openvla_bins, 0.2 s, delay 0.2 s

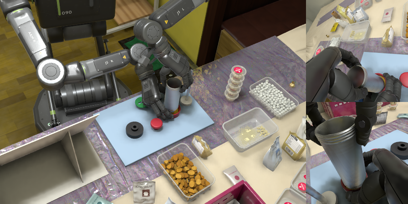R 63 22 1434, 66 60 46, -22 74 -64, 54, tips 15 13 124, 24 82 125, 7 83 125, -10 43 56, -22 42 51. L 70 -54 1344, -5 63 77, -96 -25 13, 43, tips 15 -16 124, 24 -74 126, 6 -74 125, -10 -43 56, -22 -42 51. Base. Camera 1139, 6 -64 -77

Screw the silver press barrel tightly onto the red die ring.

128 128 128 128 128 128 106 128 128 128 128 128 128 128 128 128 128 128 128 128 128 128 128 131 131 128 128 128 75 128 129 128 128 127 129 128 127 128 128 128 128 128 128 128 128 128 128
